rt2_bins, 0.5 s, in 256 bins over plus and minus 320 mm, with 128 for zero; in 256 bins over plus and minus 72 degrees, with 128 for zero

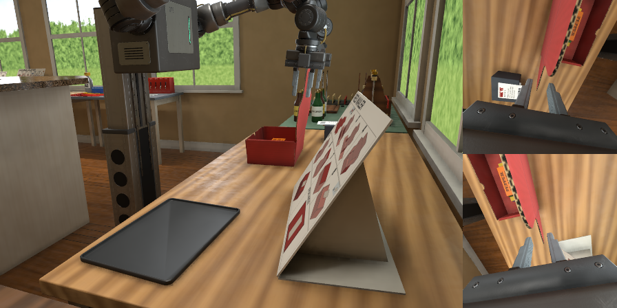R 580 -134 1047, -11 1 -99, 99 -3 -11, 30. L 589 177 1048, -11 0 -99, -99 3 11, 30. Base. Camera 686 -1199 1146, -29 92 -26, 96 29 -3

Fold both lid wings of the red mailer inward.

0 127 128 116 128 128 129 214 126 128 115 128 128 128 213 128 128 128
